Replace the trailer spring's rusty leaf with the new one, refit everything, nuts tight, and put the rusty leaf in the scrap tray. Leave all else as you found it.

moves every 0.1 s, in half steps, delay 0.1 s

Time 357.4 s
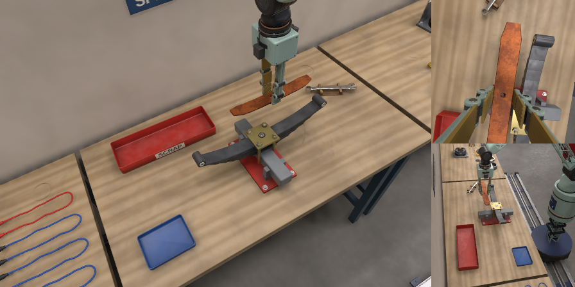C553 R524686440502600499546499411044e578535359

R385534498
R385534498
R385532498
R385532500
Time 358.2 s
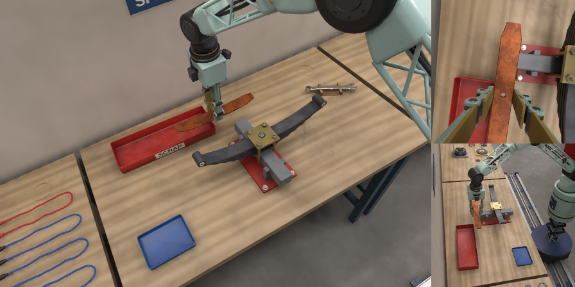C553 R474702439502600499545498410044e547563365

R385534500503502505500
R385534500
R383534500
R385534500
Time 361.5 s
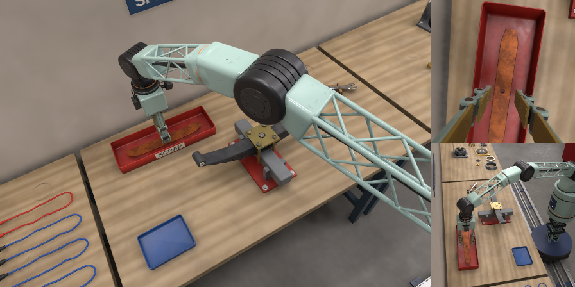C553 R428721439499600501543501410055e518608367

R545430464498500500540
R555434455498500500540
R559436454498500498536
R552446457
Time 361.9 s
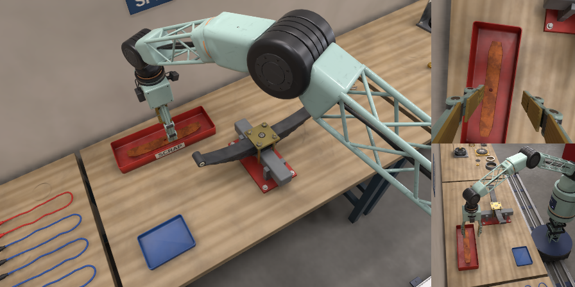C553 R439707430499600501543502410102e527582360

R539460469
R523480483
hold
hold
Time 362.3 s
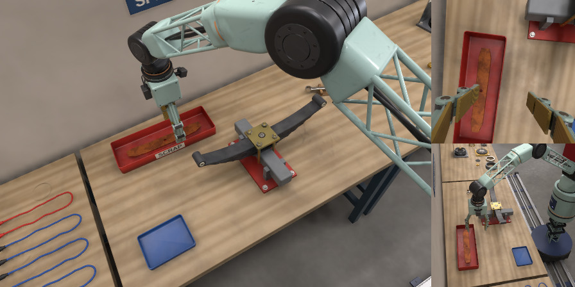C553 R444701425499600501543501410110e531572357

hold
hold
hold
hold
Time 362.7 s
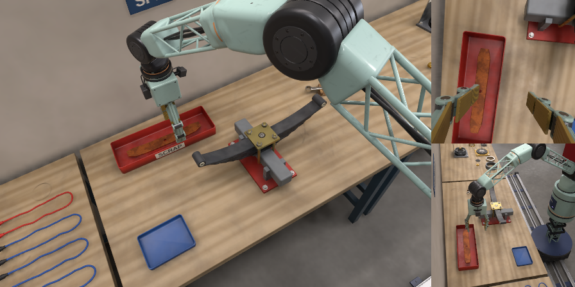C553 R444702425500600500543500410110e530573357

hold
hold
hold
hold
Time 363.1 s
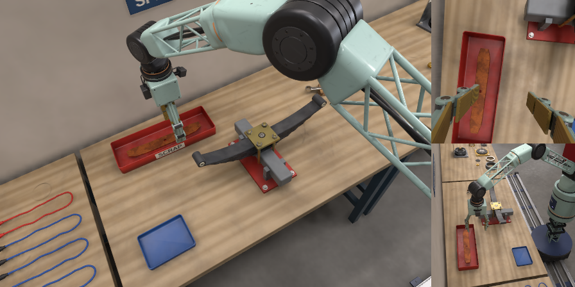C553 R444702425500600500543500410110e530573357

hold
hold
hold
hold
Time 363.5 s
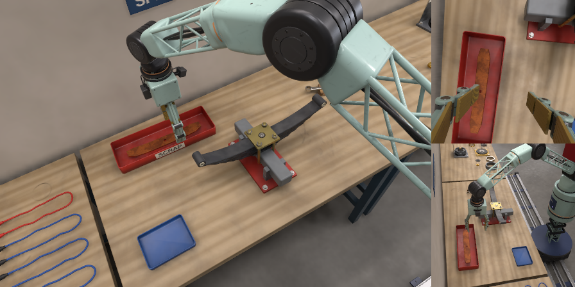C553 R444702425500600500543500410110e530573357

done
